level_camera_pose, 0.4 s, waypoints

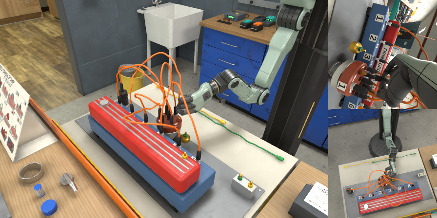R 51 623 871, -89 37 27, -29 0 -96, 1, tips 22 42 127, 24 70 130, 8 54 76, -14 51 67. Base. Camera 1618, 0 59 81, 100 1 0
R513656468411537527471500404001t500500500i500500500m500500500r500500500 B500500500

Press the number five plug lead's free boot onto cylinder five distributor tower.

R512663468410538521475494403000t505527483i506473481m500499501
